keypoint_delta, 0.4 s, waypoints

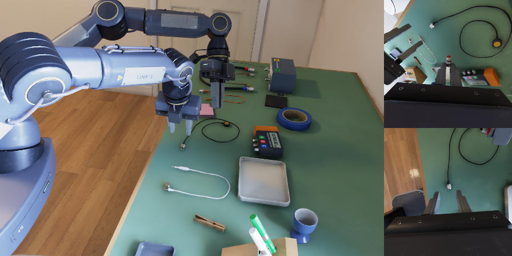R -12 507 751, 7 95 30, 98 -1 -22, 36. L 92 465 826, 2 83 -56, 69 39 61, 8. Camera 586, 2 56 83, 100 -4 0

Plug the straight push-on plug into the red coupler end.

R511529522494503489495503491 L516494534476486479485491494
